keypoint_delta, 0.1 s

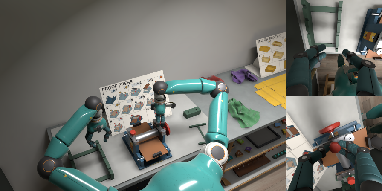R 84 999 1011, 1 100 0, 9 0 -100, 19, tips 0 -18 144, 12 18 146, -12 18 146. L -215 956 837, 0 100 -1, 90 1 44, 42, tips 0 30 145, 12 -29 147, -12 -29 147. Base. Camera 1177, 0 63 78, 100 0 0

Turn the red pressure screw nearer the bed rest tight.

R501499500511500483484500517t500526487i500479492m500480493 L500500500i500500500m500500500 B500500500
